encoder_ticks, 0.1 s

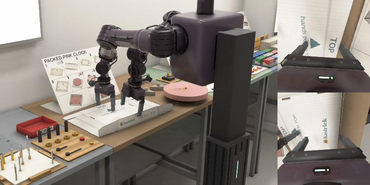R joints 91 -12 -113 89 -68 -9 99, 382 114 63, 19 0 -98, -98 -3 -19, 110. L joints 87 7 -126 53 -60 21 53, 581 116 16, -6 0 -100, 100 3 -6, 110. Torso joints 817. Base. Camera -1012 1343 802, 69 -64 -33, -67 -74 1
3089,1915,757,3059,1272,1943,3172,110,3042,2133,616,2650,1363,2288,2647,110,817,0,0,2048

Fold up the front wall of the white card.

3083,1918,744,3018,1290,1944,3135,110,3036,2123,611,2631,1357,2306,2639,110,817,0,0,2048
